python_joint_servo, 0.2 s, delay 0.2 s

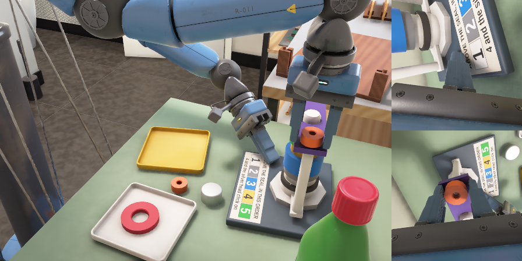R joints -4 46 56 0 -102 -80, 681 -168 1056, 0 0 -100, -99 10 0, 40. L joints -14 14 58 54 -30 24, 617 -16 876, 61 -57 -54, -39 37 -84, 0. Torso joints 806. Base. Camera 644 -693 1418, -23 78 -58, 96 28 -1
right.servo_j([-0.077, 0.808, 0.977, 0.002, -1.787, -1.389])
right.gripper.move(0.040)
left.servo_j([-0.253, 0.248, 1.015, 0.940, -0.523, 0.412])
left.gripper.move(0.000)
torso.move(0.806)
base.move(0.000, 0.000, 0.000)

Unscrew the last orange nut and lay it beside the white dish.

right.servo_j([-0.076, 0.824, 0.945, 0.002, -1.775, -0.534])
left.servo_j([-0.257, 0.266, 0.964, 0.937, -0.513, 0.405])
